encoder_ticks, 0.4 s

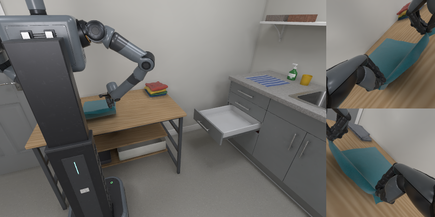R joints -13 62 -58 109 -37 -33 91, 326 -219 900, 6 0 -100, 98 20 6, 0, tips 16 33 123, 23 47 124, 6 49 125, -13 48 121. L joints 52 33 -124 105 -15 -66 125, 328 5 900, 5 -3 -100, -95 30 -5, 0, tips 13 -43 122, 23 -43 122, 6 -55 126, -13 -48 121. Torso joints 906. Base. Camera -920 -238 1515, 83 -28 -48, -33 -94 -1
1903,2749,1384,3287,1627,1670,3084,0,16,33,123,23,47,124,6,49,125,-13,48,121,2644,2418,632,3243,1881,1295,3474,0,13,-43,122,23,-43,122,6,-55,126,-13,-48,121,906,0,0,2048

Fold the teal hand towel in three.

1892,2741,1386,3273,1603,1678,3097,0,22,72,103,21,24,111,6,36,117,-12,48,121,2633,2411,626,3231,1870,1293,3481,0,23,-80,100,22,-24,111,6,-37,117,-13,-48,121,905,0,0,2048
